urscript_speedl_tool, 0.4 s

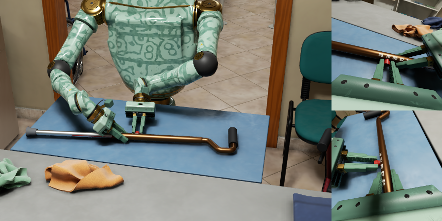R -159 963 1585, 75 65 -7, -9 0 -100, 24. L -114 955 1613, -8 46 -88, -100 -1 9, 17. Base. Camera 1780, 0 47 88, 100 1 0

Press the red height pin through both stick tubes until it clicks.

speedl(in_tool([0.000, 0.000, 0.000, 0.00, 0.00, 0.00]), a=5) # right
rq_move(222) # right
speedl(in_tool([-0.014, 0.001, -0.029, 0.00, 0.00, 0.00]), a=5) # left
rq_move(255) # left
set_base([0.000, 0.000, 0.000])
